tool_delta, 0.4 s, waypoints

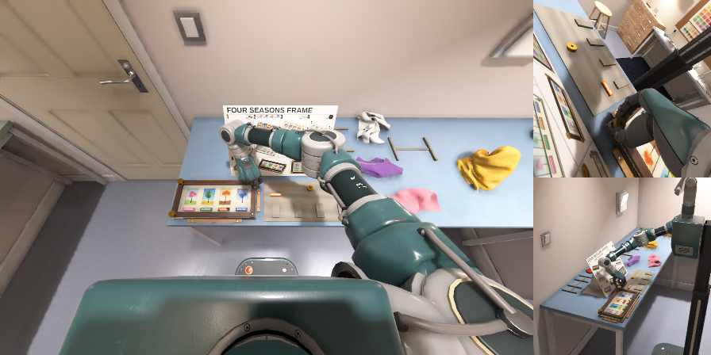R -51 660 338, -1 100 0, 48 1 -88, 16, tips 15 31 124, 23 62 125, 6 64 125, -10 43 56, -22 42 51. Base. Head 0 62. Camera 1495, 0 88 47, 100 0 0

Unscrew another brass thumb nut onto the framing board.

R500501502501501558506t501497500i500504500m500503500r500500500l500500500 B500500500
